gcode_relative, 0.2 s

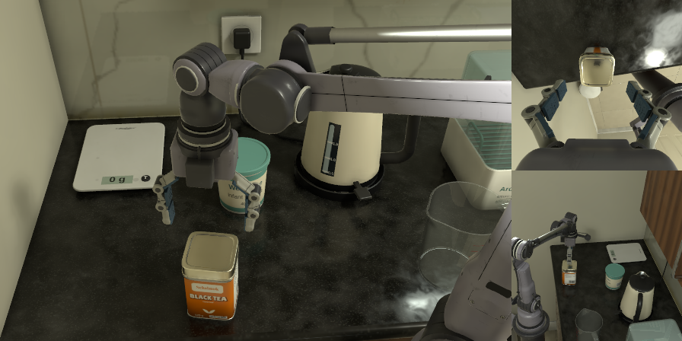R 352 46 175, 0 0 -100, -83 -56 -1, 100. Camera -45 426 714, 49 -60 -63, -77 -64 1

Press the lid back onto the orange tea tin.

G91 G1 X0.4 Y-0.3 Z13.5
